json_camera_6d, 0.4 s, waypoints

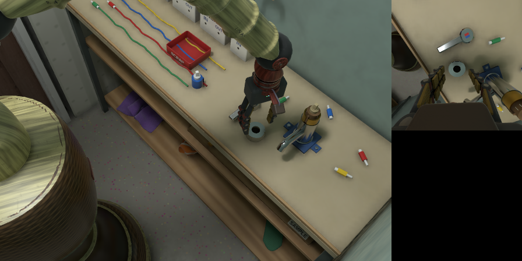R 172 -27 1081, 1 53 85, 95 -27 16, 66. Camera 973, 0 -53 -85
{"arm": {"position": [0.172, -0.027, 1.081], "rotation": [-0.316, -0.803, 0.505, 0.949, -0.275, 0.157], "gripper": 0.066}}

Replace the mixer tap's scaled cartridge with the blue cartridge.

{"arm": {"position": [0.189, -0.087, 0.983], "rotation": [0.177, -0.834, 0.523, 0.984, 0.145, -0.102], "gripper": 0.052}}
